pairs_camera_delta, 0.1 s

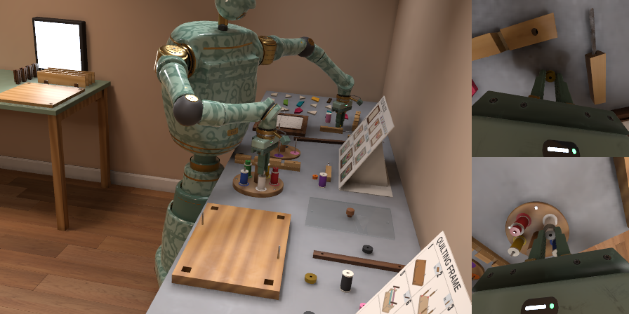R 93 43 1724, -7 93 37, -52 29 -80, 19. L 516 -162 2493, -6 92 38, -69 24 -68, 19. Base. Camera 778, 6 -92 -38

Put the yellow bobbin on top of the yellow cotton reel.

R: position x=+0 y=+7 z=+3 rotation rx=-0.1 ry=+0.0 rz=+0.0 grip=-4 | L: position x=+0 y=+1 z=+1 rotation rx=+0.0 ry=-0.1 rz=+0.3 grip=-5 | base forward=+0 left=+0 turn_left=+0.0
